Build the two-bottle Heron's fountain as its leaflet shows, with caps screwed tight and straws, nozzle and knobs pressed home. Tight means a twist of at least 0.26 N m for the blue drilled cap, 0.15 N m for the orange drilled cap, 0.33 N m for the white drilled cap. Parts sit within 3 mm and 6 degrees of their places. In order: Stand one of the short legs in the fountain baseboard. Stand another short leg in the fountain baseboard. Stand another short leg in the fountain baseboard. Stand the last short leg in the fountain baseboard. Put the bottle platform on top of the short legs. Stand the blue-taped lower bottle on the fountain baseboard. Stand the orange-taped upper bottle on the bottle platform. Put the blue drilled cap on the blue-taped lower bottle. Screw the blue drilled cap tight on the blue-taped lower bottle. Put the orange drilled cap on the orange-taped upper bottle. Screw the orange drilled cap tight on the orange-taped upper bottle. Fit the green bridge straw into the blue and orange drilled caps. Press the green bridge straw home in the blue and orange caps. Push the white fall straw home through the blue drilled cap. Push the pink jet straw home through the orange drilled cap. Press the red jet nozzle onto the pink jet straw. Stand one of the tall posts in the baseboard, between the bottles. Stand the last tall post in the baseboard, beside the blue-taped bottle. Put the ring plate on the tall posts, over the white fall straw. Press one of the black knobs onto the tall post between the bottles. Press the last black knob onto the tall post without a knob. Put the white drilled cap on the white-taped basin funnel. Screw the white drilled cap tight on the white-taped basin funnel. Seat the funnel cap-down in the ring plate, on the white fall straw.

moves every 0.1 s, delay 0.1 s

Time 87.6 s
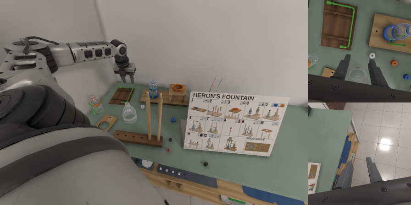C544 R634545203556582510518500402031e586524132 L461595395504598520599500483042e416531328 E545543

L477498488506495500500
L466497484508494499500
L461496481508494499500
L459497479508494500500
L459497479508494500500e474512456
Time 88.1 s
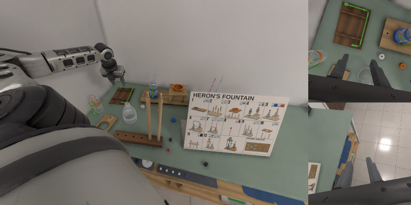C544 R634545203556582510518500402031e586524132 L446593387502595532600501492050e404535314 E545543

L458497479508494500500e477512453
L457497479508494500500e481510452
L457498479507494500500e485508452
L457499480508494500500e489508452
L457501482508494500500e493507455
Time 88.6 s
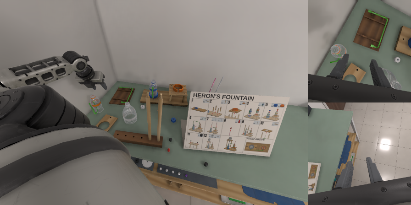C544 R634545203556582510518500402031e586524132 L422592376497588547600501504050e392540289 E545543

L459504485508494500500e497508460
L469510494507495500500
L481515503505497500500
L491511505502498500500
L498504502
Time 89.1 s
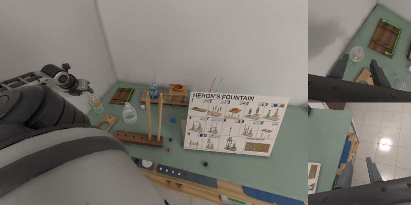C544 R634545203556582510518500402031e586524132 L406597372493582557599500512050e390545272 E545543

hold
hold
L499509506500502500500
L498518512500503500500
L499521515
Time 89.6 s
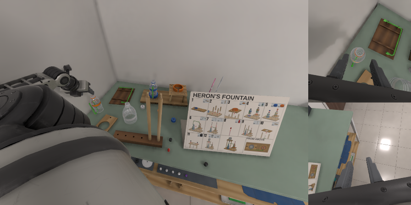C544 R634545203556582510518500402031e586524132 L405600374494582557599500511050e390545273 E545543

L499521516e503509516
L499518513
L499514509
L499507505
hold
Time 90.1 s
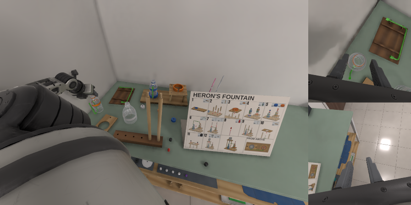C544 R634544203556582510518500402031e586524132 L405609380494582557599500510050e392548281 E545543

hold
L501500500500501500497
hold
L500500500500500500497
hold
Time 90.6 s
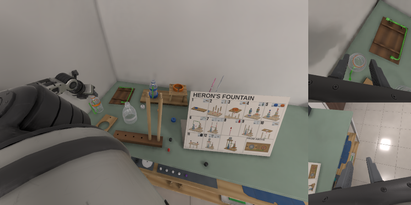C544 R634545203556582510518500402031e586524132 L405609381495582557600500510044e392548281 E545543

L500499500500500500497
hold
L500500500500500500497
hold
L500500500500500500497
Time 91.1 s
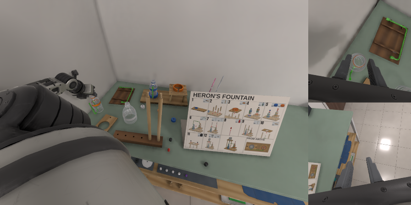C544 R634545203556582510518500402031e586524132 L405609381495582557600500510038e392548281 E545543

hold
L500500500500500500497
hold
L500500500500500500497
hold
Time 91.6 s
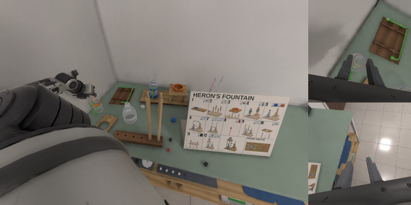C544 R634545203556582510518500402031e586524132 L405609381495582557600500510029e392548281 E545543

L500500500500500500497
hold
L500500500500500500497
hold
L500500500500500500497
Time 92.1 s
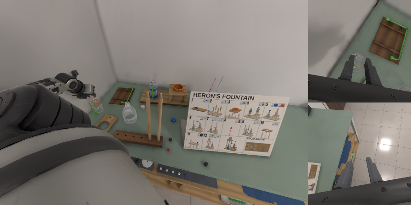C544 R634545203556582510518500402031e586524132 L405609381495582557600500510024e392548281 E545543

hold
L500498500
L501489500
L504477501
L513467502
L523462505e500494508
L533464508500499500500e502495516
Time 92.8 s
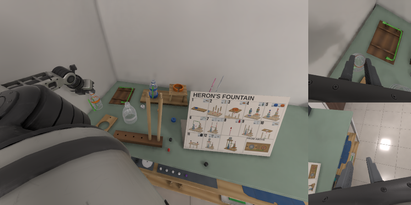C544 R634544203556582510518500402031e586524132 L407600381495582557600500510024e391545281 E545543

L540468509e504495523
L545471510e506495528
L547474511
L548477511
L549479511500499500500
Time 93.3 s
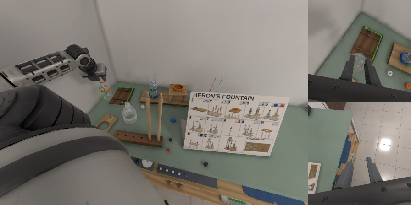C544 R634545203556582510518500402031e586524132 L429582386494582557599500511024e394542294 E545543

L550481511
L550483511
L550484511
L551485511
L552486511
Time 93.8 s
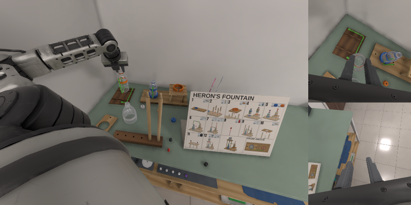C544 R634545203556582510518500402031e586524132 L457572392493582557599500512024e405535316 E545543

L552487511
L552489511
L552490511500499500500e543483528
L552492511e546482525
L553491512
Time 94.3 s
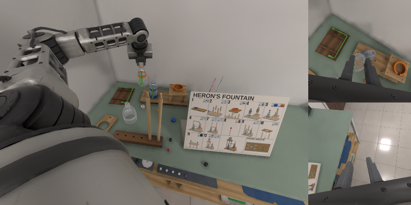C544 R634545203556582510518500402031e586524132 L486566398493582556599500512024e426526334 E545543

L553494511
L553496511
L553498512
L553501512501500500500
L553505511e557498502
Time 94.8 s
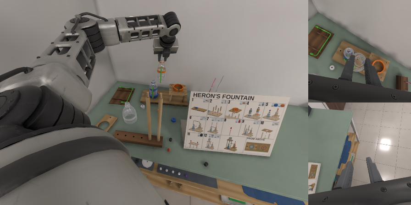C544 R634544203556582510518500402031e586524132 L515563405493582556599500513024e454520343 E545543

L551509511e558502498
L546516510500499499500e556508494
L539524509e550513491
L525527506
L510525503
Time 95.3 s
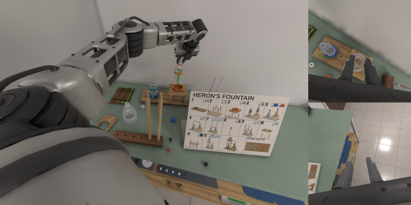C544 R634545203556582510518500402031e586524132 L541570410492583556599500515024e485523341 E545543

L501515502
L500505501
hold
hold
L499501499500501500500
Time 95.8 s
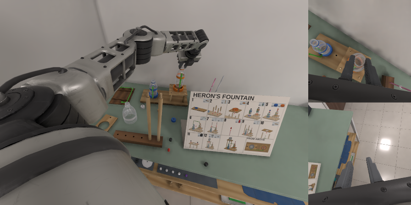C544 R634545203556582510518500402031e586524132 L544577411492582556599500514024e489527340 E545543

L499502499500502500500
L500503500
L500503500
L500504500
L499506500
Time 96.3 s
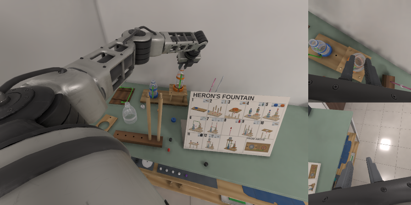C544 R634545203556582510518500402031e586524132 L544578411493582556599499512024e488527341 E545543

L499508500
L500507500
L500504500
hold
hold
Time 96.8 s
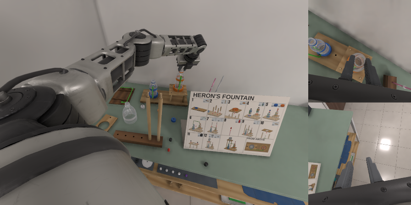C544 R634545203556582510518500402031e586524132 L544581411493582556599500512024e488529341 E545543

L500505500
L500509500
L501509500
L501507500
L500504500
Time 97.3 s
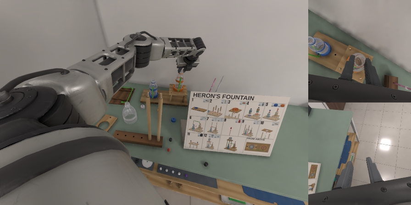C544 R634545203556582510518500402031e586524132 L544584411493582556599500512024e488530341 E545543

hold
hold
L499502500500501501519
hold
L500500501500500500500
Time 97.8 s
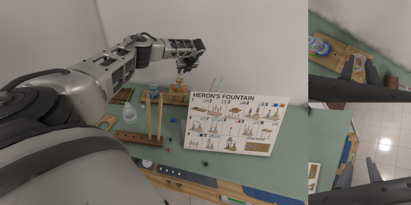C544 R634545203556582510518500402031e586524132 L544585411493582557599500512041e488531341 E545543

hold
hold
L500500500
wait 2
L500489492
L500478484
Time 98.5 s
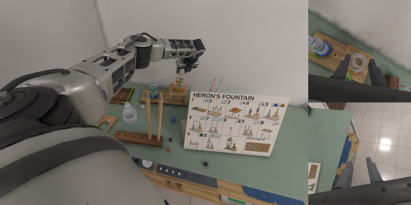C544 R634545203556582510518500402031e586524132 L544585411493582557599500512043e488531341 E545543

L495470479
L489468477e476479505
L485468476e474480504
L484470477e474483502
L485475481e479486501
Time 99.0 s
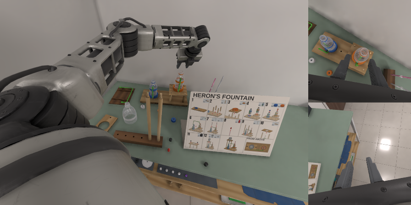C544 R634545203556582510518500402031e586524132 L540570400494582557599500512043e476522343 E545543

L488480485
L494489491
hold
L500500500
hold
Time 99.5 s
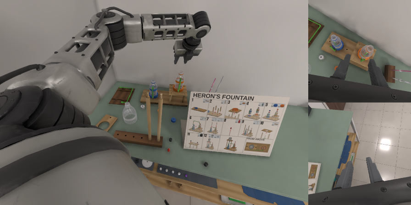C544 R634545203556582510518500402031e586524132 L535561393494582557599500512043e469517343 E545543

B500500499
B500500492
B500500479
R500500499 L501500500 B500500465
L502500499 B500500452
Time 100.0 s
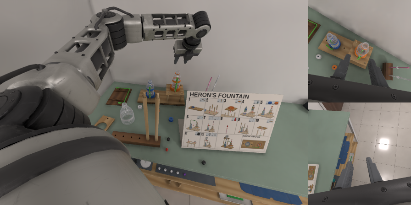C544 R634545203556582510518500402031e587524133 L535561393493582557599500512043e468517343 E545543

R500500499 B500500442
R500500499 B500500434
B500500429
R500500499 L501500500 B500500428
B500500430
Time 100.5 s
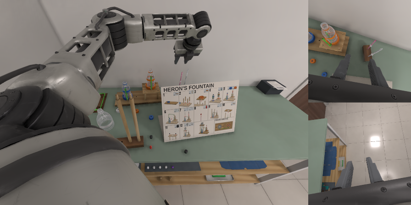C544 R634545203556582510518500402031e588524134 L536561393493582557599500512043e466518342 E545543

L500500500 B500500435
B500500443
B500500454
R500500501 L499500500 B500500467
B500500481
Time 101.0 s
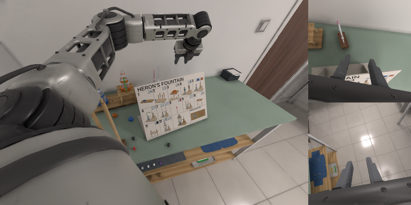C544 R634545203556582510518500402031e586524132 L536561393493582557599500512043e468518343 E545543

R500500501 L498500501
R500500502 L498500501
hold
R500500500
hold
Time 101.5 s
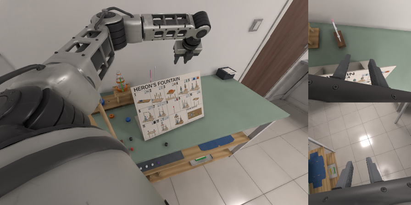C544 R634545203556582510517500402031e586524132 L535561393493582557599500512043e469518343 E545543

hold
hold
L487502504499507501512
L473504508497514502500
L460506512496517503500
L453509514496518503500
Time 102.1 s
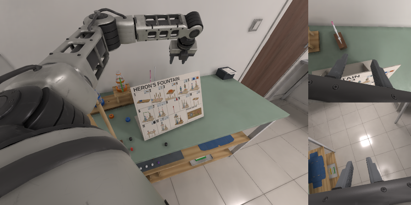C544 R634545203556582510518500402031e586524132 L529562395498583556600502501055e462519344 E545543

L451511514497518503500
L450512513497518503500
L450514512496518503500
L451517510496518503500
L452520507496519503500
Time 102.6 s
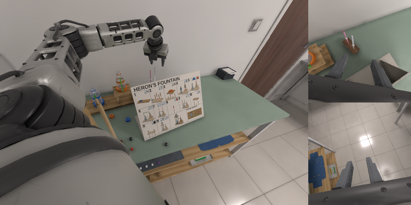C544 R634545203556582510518500402031e586524132 L503568402511587548594506467055e435525339 E545543

L452523503496520504500
L453526498496520504500
L456529492496520503500
L460533486496520503500
L464536480496520504500
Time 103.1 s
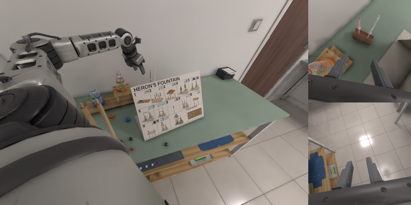C544 R634545203556582510518500402031e586524132 L477582402522591536575507435055e417530329 E545543

L470537474496520504500
L474538470496520503500
L478539466497519503500e485506483
Re500500500 L482539464497519503500e488506484
L487537461496518503500e490504487
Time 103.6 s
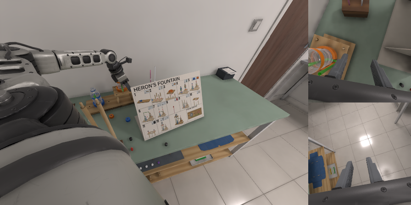C544 R634544203556582510518500402031e586524132 L461602387526594520546506411055e407532319 E545543

L490537460496517503500
L491538458496517503500
L493535460497517503500
L497532468497515502500
L500527478498512502500
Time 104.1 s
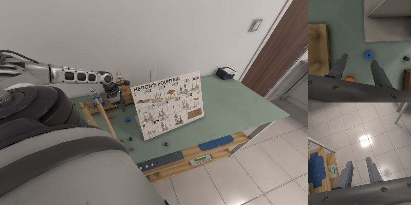C544 R634545203556582510518500402031e586524132 L455623366525597505514502401055e403534314 E545543

L501516489499506501500
L501505496499502500500
hold
hold
hold
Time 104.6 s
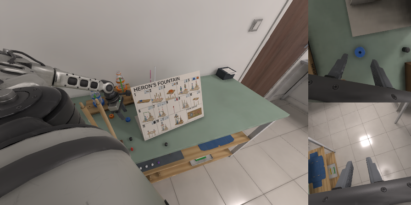C544 R634545203556582510518500402031e586524132 L455630359524597500502500400055e405533316 E545543

hold
L504512501500499500500
L508524500501499500500
L508526500
L506521500
L503512499
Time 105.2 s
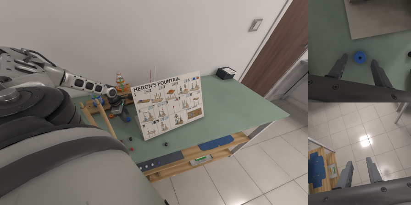C544 R634545203556582510518500402031e586524132 L458638360524597501503500400055e410534322 E545543

hold
hold
hold
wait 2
L500500500500500500460
L500500500500500500460
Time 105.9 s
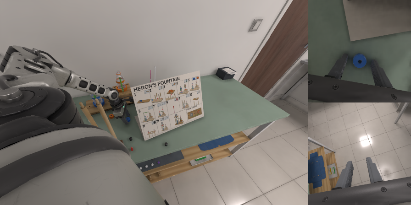C544 R634545203556582510518500402031e586524132 L459641359524597501503500400055e412534324 E545543

L500500500500500500460
L500500500500500500490
L500494501500499500490
L499484501500497500490
L494474504500493500500
